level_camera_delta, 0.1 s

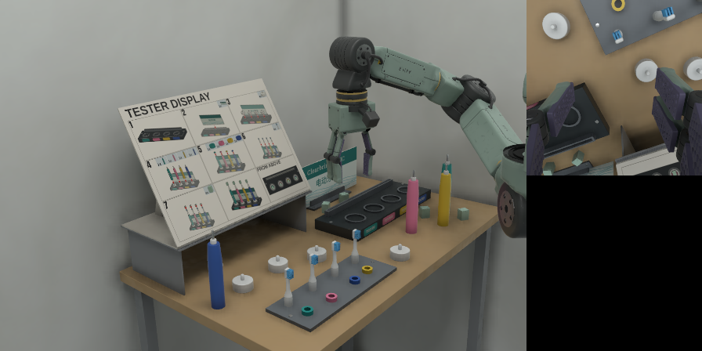R 172 381 1156, 0 100 -1, -92 0 -39, 69. Base. Camera 1442, -1 31 95, 100 4 0

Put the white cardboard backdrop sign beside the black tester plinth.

R498504556501519500465 B500500500
